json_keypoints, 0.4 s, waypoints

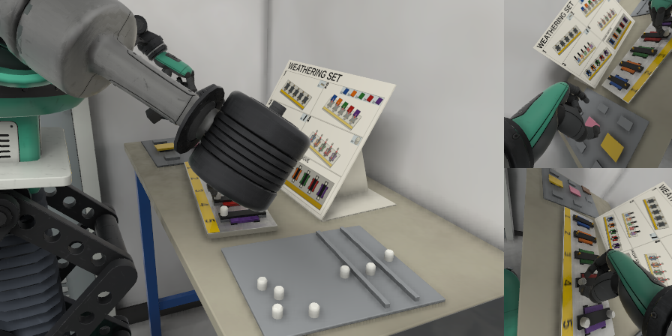R 345 29 54, 0 0 -100, 62 78 0, 8, tips 15 30 125, 16 64 126, 7 44 67, -10 41 59, -22 41 54. L 371 386 155, 0 0 -100, -86 50 0, 35, tips 15 -12 124, 15 -81 126, 7 -43 74, -10 -40 66, -21 -39 60. Base. Camera 65 -768 413, 39 85 -35, 91 -41 0
{"right": {"points": [345.0, 28.7, 173.9, 335.9, 17.4, 54.0, 353.7, 39.6, 53.9], "thumb": [15.4, 30.2, 124.8], "index": [15.8, 63.7, 125.6], "middle": [6.6, 43.7, 66.9], "ring": [-9.6, 41.4, 59.4], "little": [-21.7, 40.7, 53.8]}, "left": {"points": [370.8, 385.8, 275.1, 347.2, 399.6, 155.1, 394.7, 371.9, 155.2], "thumb": [14.9, -12.2, 124.3], "index": [15.4, -81.2, 125.7], "middle": [6.6, -43.3, 73.9], "ring": [-9.8, -40.4, 65.8], "little": [-21.4, -38.9, 59.6]}, "base": [0.0, 0.0, 0.000]}

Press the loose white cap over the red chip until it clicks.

{"right": {"points": [337.3, 17.0, 178.0, 328.2, 5.6, 58.1, 345.8, 27.7, 58.0], "thumb": [15.6, 30.0, 124.8], "index": [14.8, 63.7, 125.6], "middle": [6.6, 41.7, 70.9], "ring": [-9.5, 39.2, 64.1], "little": [-21.2, 40.0, 58.4]}, "left": {"points": [370.7, 385.7, 275.2, 347.0, 399.7, 155.1, 394.8, 371.8, 155.2], "thumb": [15.1, -11.8, 124.3], "middle": [6.6, -43.3, 74.0], "ring": [-9.9, -39.9, 65.2], "little": [-21.2, -38.9, 59.6]}, "base": [-0.1, 0.0, 0.000]}
